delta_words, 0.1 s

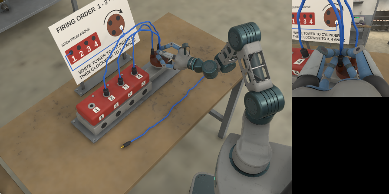R 54 1037 1106, -83 9 55, 45 69 56, 18, tips 0 -16 156, 17 0 156, 0 22 159, -22 0 159. Base. Camera 1214, -2 78 62, 100 2 0

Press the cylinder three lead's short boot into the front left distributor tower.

R right 0 tipaway 0 close 15t500502499i498500500m500492497r508500497 B500500500
